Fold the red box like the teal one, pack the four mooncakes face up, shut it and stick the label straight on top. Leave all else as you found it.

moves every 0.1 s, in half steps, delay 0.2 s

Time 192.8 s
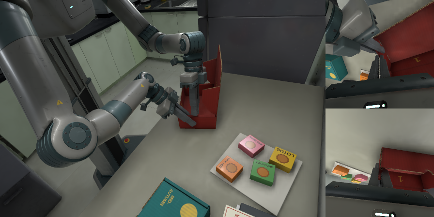C540 R510637383563577490516500599008e436567314 L512625383495596472549527583004e470574473

hold
R496510498501500503508 L499516502
R496512500 L499526502
R496514500 L499536502
L499542502
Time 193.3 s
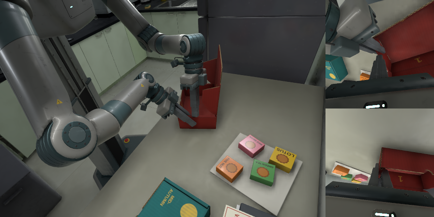C540 R510637383563577489517500599008e436567314 L512626382494596471550528582000e470574472

R497512501499498502508 L499546502
L499546502
R497506501499500502508 L499542502503498499500
hold
hold
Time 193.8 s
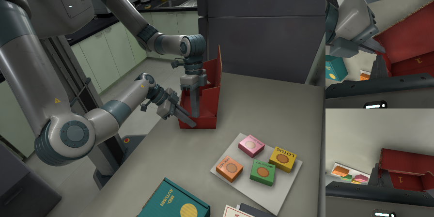C540 R510638383563577490516500599009e436566314 L512627382494595470550529582000e470574472

hold
R503502499500500500500
hold
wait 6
R500502500500500500517 L496498503
R500496500 L494462508
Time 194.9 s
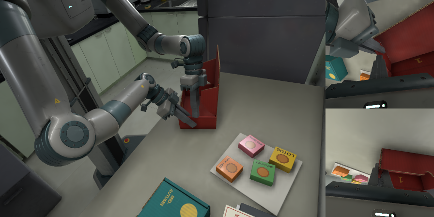C540 R510638382563577490517500599009e436566314 L512627382495595470550528582000e470574472

R491466500499500502500 L491448533
R478428505 L490444564
R469400510e509476480 L487462593499508497500
R470392503e511472476 L487476602498516495500
R477406469e500458453 L491482604499530493500
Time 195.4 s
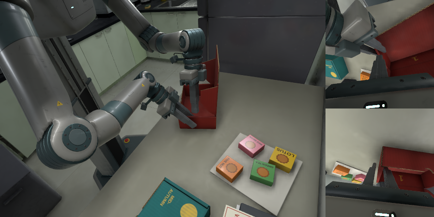C540 R510634382562578490517499599026e436566313 L512621385495596471549527583000e470575475

R485430429e482442430 L493484600499540488500
R506458397e472426414 L498486598498546486500
R532478385e475420417 L500486599498548486500
R556492385501504503500e487424434 L504490601498548486500
R573496391502510505510e503434451 L510492602497548488500
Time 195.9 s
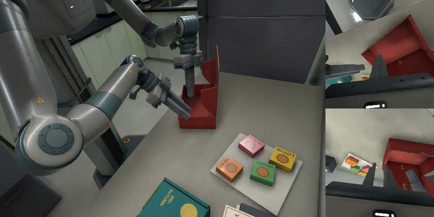C540 R506617375562578490516500599026e434557302 L510617406496596471566525571000e471577495

R586498397504516511500e521446470 L514496602497548488500
R590498401505522513511e534456483 L517498601497548488500
R597498406504526515500 L517498601496550485500
R601500411506526516511 L517498601496550485500
R604508419506526516500 L517496601496548485500
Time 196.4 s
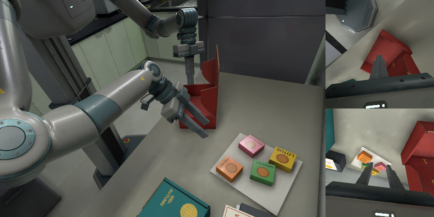C540 R520616352557581487523499597048e435544292 L513616426495595471588518544000e473573516

R605518421506526516511 L517496601498548486500
R603536427506528516500 L517496601498548486500
R593546433504526515500e574508550 L518496599496548485500
R566538454504518511500 L519498602496548485500
L518498594496546485500
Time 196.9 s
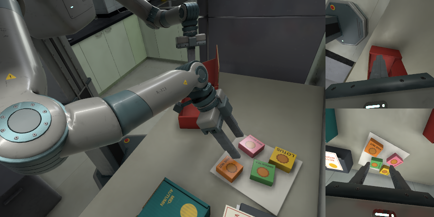C540 R541619334544588481541499591070e446541296 L517615446495595470599509511000e473566536

L512498569498534490500
L504496539
hold
hold
hold
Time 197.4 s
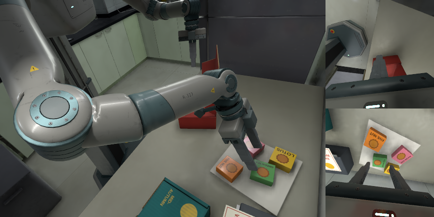C540 R550624329538590479548500588070e453541300 L520615462495595469599500483000e471559550

L498500499
hold
hold
R496498498 L495500502
hold
hold
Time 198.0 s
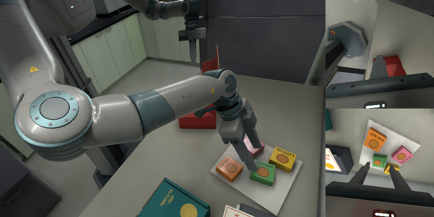C540 R550624328538590479548500588070e453542300 L520615462494595470598500483000e471559550

R497498501 L497498501
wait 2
R498498510500486500500
R498498519500470500500
R499498526500458500500
R500496529500454500503
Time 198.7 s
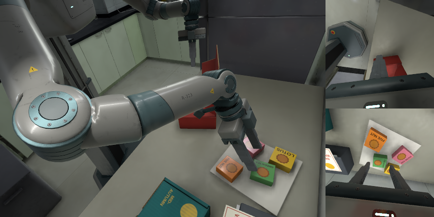C540 R550624328538590479548500588070e452541300 L520615462494595470598500483000e471559550

R498498528500452500500
R499496526500452500500
R498498528500452500500
R499496530500452500500
R500496529501452498500e507476490
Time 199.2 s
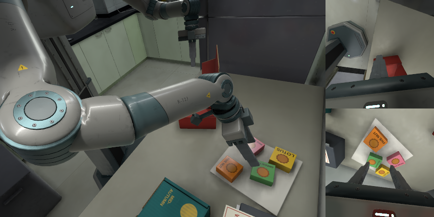C540 R550624333543590492518500598073e450539297 L520615462494595470598500483000e471559550

R500496529501452498500e508478493
R498498528500452500500
R500498529500452500500
R500496529500452500500
R500496529500452500503
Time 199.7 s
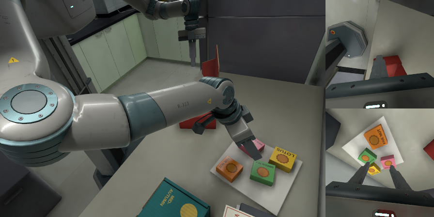C540 R550624339544590506487500599073e451535295 L520615462494595470598500483000e471559550

R498496528500452500500
R498498528500456500500
R497498521501468498500
R499496513
hold
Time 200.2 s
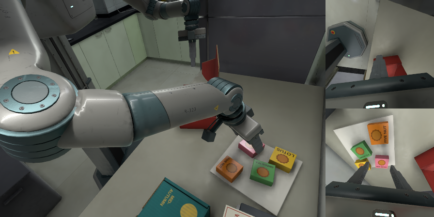C540 R550624345538590521452500588076e453532295 L520615462494595470598500483000e471559550

R497498501500498500500
R497498501
hold
hold
R513534510
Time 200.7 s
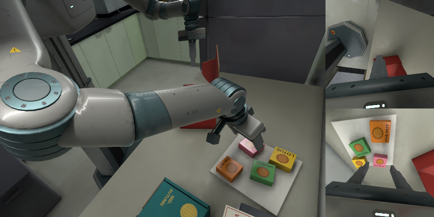C540 R550624346537590524446500584076e454531295 L520615462494595470598500483000e471559550

R526570519
R534588527
R531580523500500500497e543544560
R521552516
R509530509498500499497
hold
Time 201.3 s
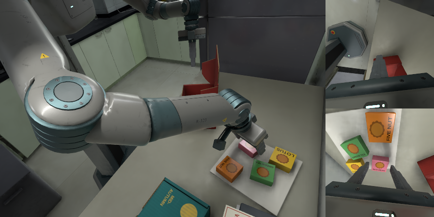C540 R555636349537590525445499584072e459538303 L520615462494595470598500483000e471559550

R499502502498500499497
hold
R499498502500500500497
hold
R497498501500500500497
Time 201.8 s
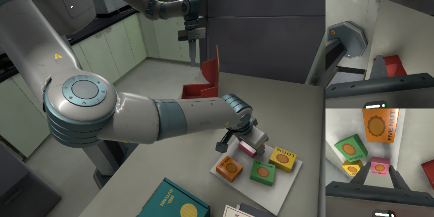C540 R556640350537590524445500584066e461540305 L520615462495595470598500483000e471559550

hold
R497498501500500500497
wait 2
R490452502
R483408503
R469372505500506500500
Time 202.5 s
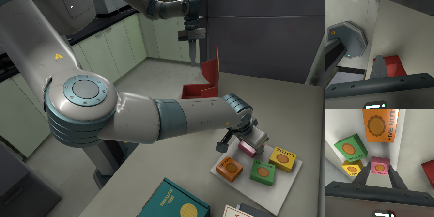C540 R556640350537590524445500584059e461540306 L520615462494595470598500483000e471559550

R450370508500514500500
R417400512500524500500
R390434517500532500500
R368468522500536500500
R361486528502538501500e429510467
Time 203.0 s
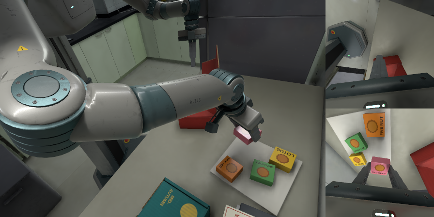C540 R549620351538590521451500587059e455531295 L520615462494595470598500483000e471559550

R362496539502538501500e439520480
R367498553502538501500e453532496
R374498571500538500500e470550512
R383498585500538500500
R407500604500538500500
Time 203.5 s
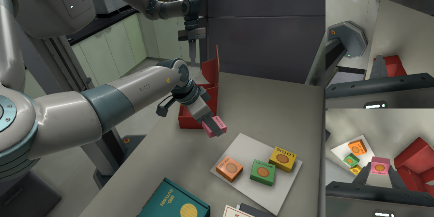C540 R525616356542590512472500596059e440533288 L520615462494595470598500483000e471559550

R435502620500538500500
R469504633500538500500
R497506640500538500500e575606641
R518508641500532500500e580590650
R531506641500524500500e580572650
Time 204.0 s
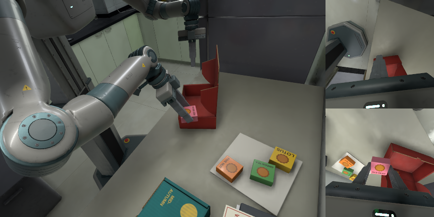C540 R505617378544590499501500600059e442551301 L520615462494595470598500483000e471559550

R545506636e576552644
R556506630e572534635
R570514619e566520624
R579526605e558510611
R581556573e538508584
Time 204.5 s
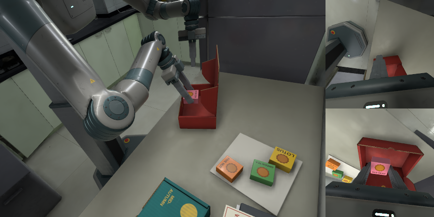C540 R511618403543590492517500599059e458565331 L520615463494595470598500482000e471559550

R572578540e519508558
R550570512
hold
R509514495
hold
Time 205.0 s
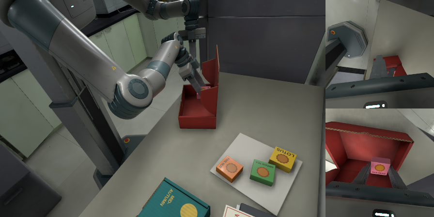C540 R528630421542590491517501598059e466568348 L520615463494595470598500483000e471559550

hold
hold
hold
hold
R497498496
R498498495
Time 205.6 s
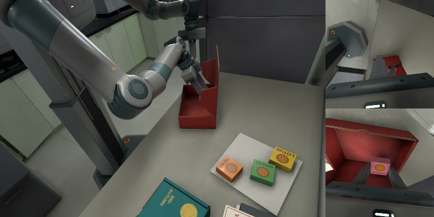C540 R529632420543590492517500599059e466568348 L520615463494595470598500483000e471559550

hold
hold
hold
R501522498
R504546497
R503556495
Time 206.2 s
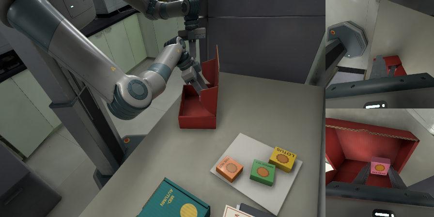C540 R529632420543590492517500599059e465568347 L520615463494595470598500483000e471559550

R502548496
R499532497
R498518499
hold
R498504499500500500514
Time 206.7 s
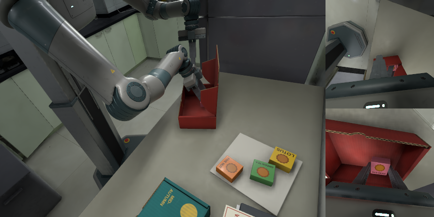C540 R530641419543590492517500599059e463570349 L520615463494595470598500483000e471559550

hold
hold
hold
hold
hold
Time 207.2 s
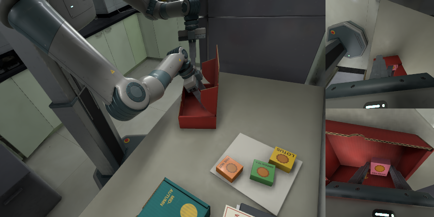C540 R530642419543590492517500599073e463570349 L520615463494595470598500483000e471559550

R471460500e503494484
R447424500e501490474
R425392500e500488467
R418386495e497488468
R420394473e492488456
R427408444e483484437
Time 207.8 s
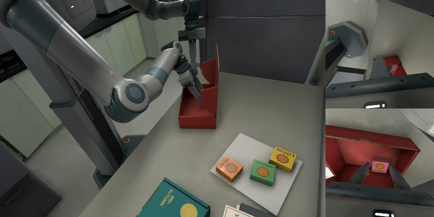C540 R524633420543590492517500599073e463569346 L520615463494595470598500483000e471559550

R440438406500502500500e470478409
R455466380500506500500e457472389
R467486363500514500500e447472387
R471496358500524500500e441472395
R474498358499530502500e438472405
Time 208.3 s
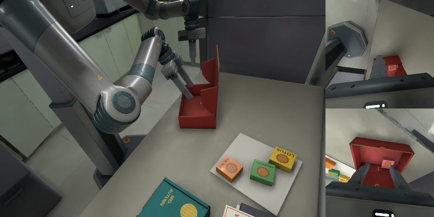C540 R510617408543590492518500598073e458566332 L520615463494595469598500483000e471559550

R477498357499534502500e438468411
R485498358497534501500e442464416
R496498357498536499500e448458423
R516498362498536499500e461458433
R535498364500536500500e472456443
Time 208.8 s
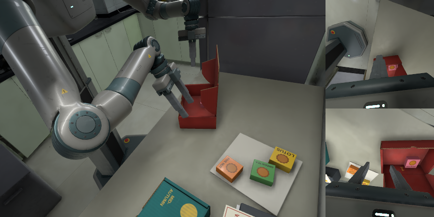C540 R505616379540590484536500593073e445560312 L520615463494595470598500483000e471559550

R550498369500534500500e483458452
R558498371500534500500e492460461
R562498372500534500500e498466471
R567502381498534499500e508474484
R571528410498534499500
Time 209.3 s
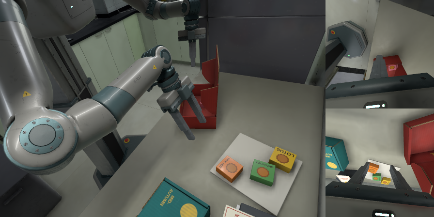C540 R512616352535590475558500582073e439551300 L520615463494595470598500483000e471559550

R571552447498532499500
R554552479501524498500
R529532496
hold
hold
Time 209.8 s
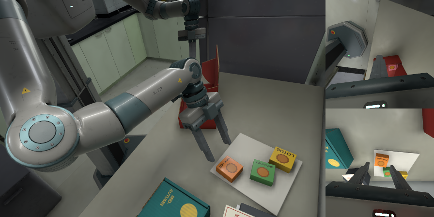C540 R526623335528590467575500566073e443551302 L520615462494595470598500483000e471559550

hold
hold
hold
R499500502
R500500504
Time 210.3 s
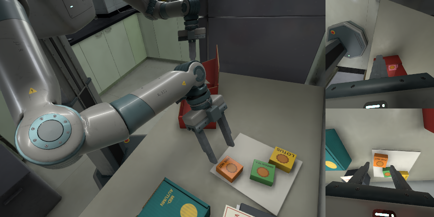C540 R527624334529590467576499565073e443552303 L519615462494595470598500483000e471559550

hold
hold
hold
hold
R510534487
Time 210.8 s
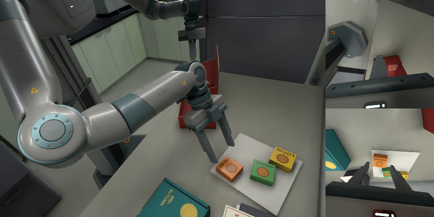C540 R528625335529590467576500565073e444552303 L520615462494595470598500483000e471559550

R520568476
R523586469
R522576471498500499497e510518522
R516552481
R508530488
R503512495500500500497
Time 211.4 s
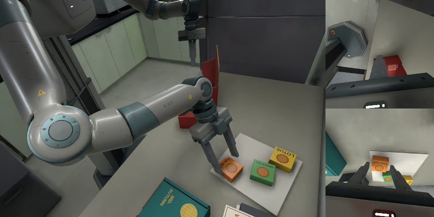C540 R531636331528590467576500565072e444555306 L520615462494595470598500483000e471559550

hold
R498498499500500500497
hold
R499498502500500500497
hold
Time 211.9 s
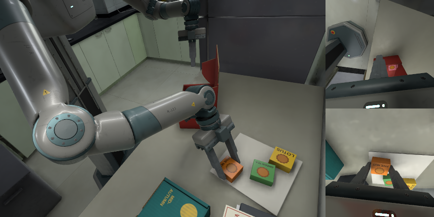C540 R532640329528590466576500565064e445556307 L520615463494595470598500483000e471559550

R499498502500500500497
hold
hold
hold
hold
R498496499
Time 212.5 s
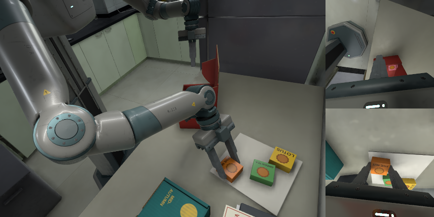C540 R533640329528590466576500565060e445556307 L520615463494595470598500483000e471559550

R496496498
hold
hold
R497496501
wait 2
R492452503
R483408503500498500500
R472370507501490498500
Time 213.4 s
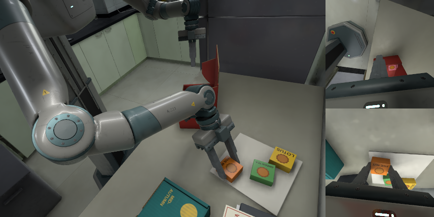C540 R532640329528590466576500565060e444556307 L520615462494595470598500483000e471559550

R459368516500478500500e481442441
R437400541500468500500e472454447
R419438570500462500500e469472463
R412474598499458502500e472498485
R417490616500458500500e485514504
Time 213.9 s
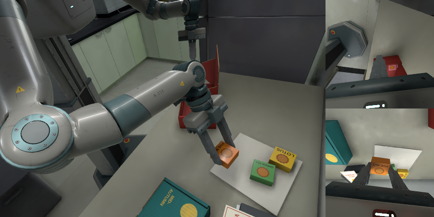C540 R528621331531590469572500570060e441548298 L520615462494595470598500483000e471559550

R426496626499458502500
R431498633500458500500
R439500635500458500500
R447500637500458500500
R465500640502458501500e538540555
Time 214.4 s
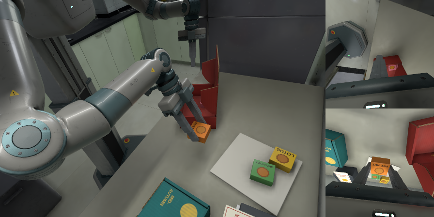C540 R512616351538590478549500587060e437550298 L520615462494595470598500483000e471559550

R486502644502460501500e554540569
R507504645500470500500e567544589
R523510639e569550607
R548530615e564544605
R572550582
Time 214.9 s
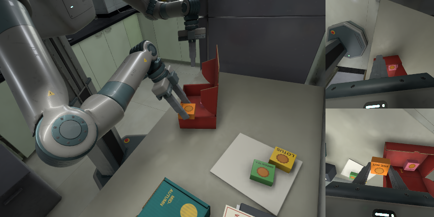C540 R505617382543590491520500598060e444559309 L520615462494595470598500483000e471559550

R591572541
R595578509
R571558494
R540532490
hold
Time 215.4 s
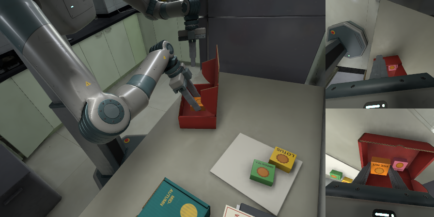C540 R517625398543590492517501598060e455565327 L520615463494595470598500483000e471559550

hold
hold
hold
hold
hold
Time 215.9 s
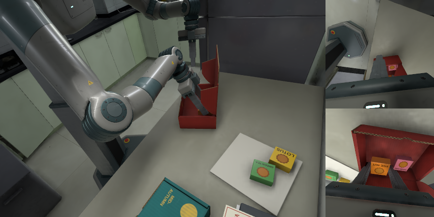C540 R525631397543590492517500599060e455565328 L520615463494595470598500483000e471559550

R498500499
hold
hold
R498498499
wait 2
R504522497
R508546497e500506509
R508556497
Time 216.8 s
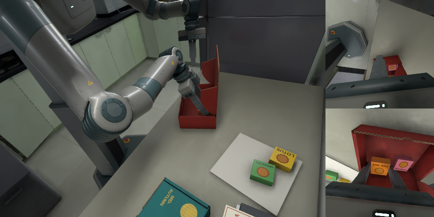C540 R525632397543590492517500599060e455566328 L520615463494595470598500483000e471559550

R505548498
R503530499
R498518499
hold
R496502500500500500514
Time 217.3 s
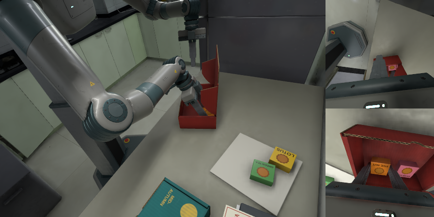C540 R526641397543590492517500598060e455567329 L520615463494595470598500483000e471559550

hold
hold
hold
R498498499
hold
hold
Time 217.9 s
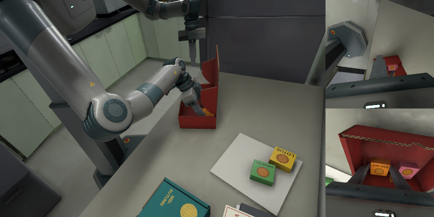C540 R526642397543590492517500599074e454568330 L520615463494595470598500483000e471559550

R478468501
R455438501
R437412502
R432404499e494482466
R431404492
R432408479
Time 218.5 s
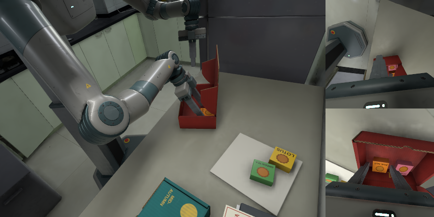C540 R520633397544590492517500599074e453567327 L520615463494595470598500483000e471559550

R440426454
R451448426499498502500
R462470403499492502500e455446402
R475486389498484504500e450430390
R494494385497472505500e451412387
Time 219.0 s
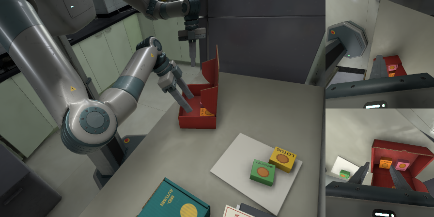C540 R508617389543590493517500599074e449562317 L520615463494595469598500483000e471559550

R513498387497460507500e459402395
R541498398497452507500e477400412
R563498408497450507500
R579496420496450509500
R587496423496450509500
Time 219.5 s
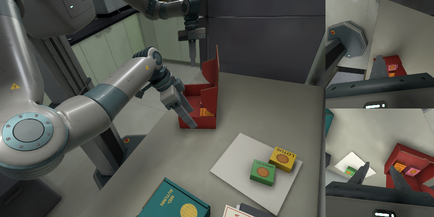C540 R508617369541591499497502600074e440546296 L520615462494595470598500483000e471559550

R587496423496448509500
R584496420497448507500
R581496416497448507500
R579496416497448507500
R579498416497448507500
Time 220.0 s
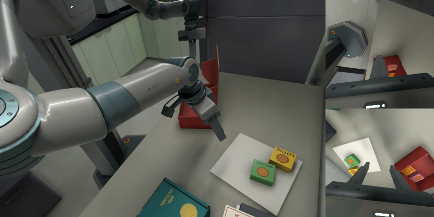C540 R527617351532594512458503591074e443531289 L520615462494595470598500483000e471559550

R579500416497448507500
R577508417495448506500
R575518416495448506500
R570528420495450506500
R566536425495452506500
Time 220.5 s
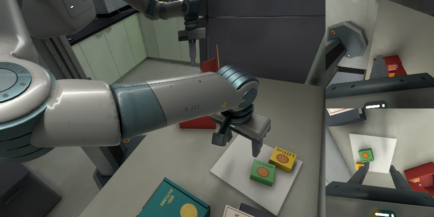C540 R543618333521596519428501570074e452526291 L520615462494595470598500483000e471559550

R547528447496464505500
R524516472
hold
hold
hold
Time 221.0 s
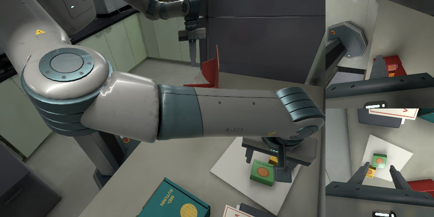C540 R554623322511597522413499549074e465528301 L520615462494595470598500483000e471559550

hold
hold
hold
R498498504
hold
